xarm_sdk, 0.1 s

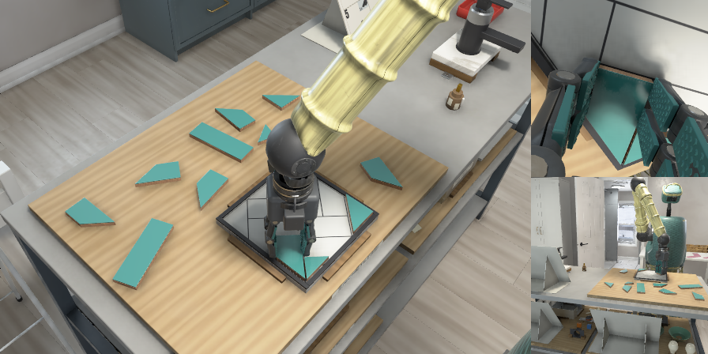R 571 -25 915, -1 0 -100, -69 -72 1, 46. Base. Camera 244 398 1675, 45 -49 -74, -72 -69 2
arm.set_servo_cartesian([570.8, -24.7, 915.3, 179.6, 0.1, -43.7])
arm.set_gripper_position(345)
base.move(0.0, 0.0, 0.0)

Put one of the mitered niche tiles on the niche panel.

arm.set_servo_cartesian([570.9, -23.9, 915.1, 179.6, 0.1, -43.7])
arm.set_gripper_position(422)
base.move(0.1, 0.0, 0.0)
